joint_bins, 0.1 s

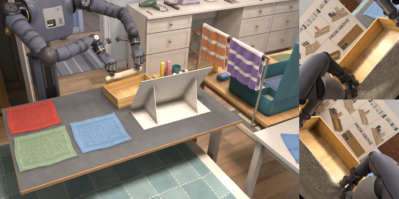R joints 63 -2 -93 97 17 -95 89, 461 137 133, 15 -3 -99, 98 12 15, 0, tips 17 31 124, 25 48 125, 6 46 125, -10 43 55, -22 42 51. L joints 10 67 -25 115 57 -43 5, 495 303 132, 15 -3 -99, -86 49 -15, 0, tips 14 -36 125, 25 -49 126, 7 -51 127, -10 -43 56, -22 -42 51. Torso joints 764. Base. Camera 1759 -908 1004, -58 61 -53, 71 70 3

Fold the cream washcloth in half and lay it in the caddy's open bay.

127 129 126 123 121 133 128 0 128 128 128 128 128 128 128 128 128 128 128 128 128 128 128 130 122 126 122 125 134 123 0 128 128 128 128 128 128 128 128 128 128 128 128 128 128 128 129 128 128 128
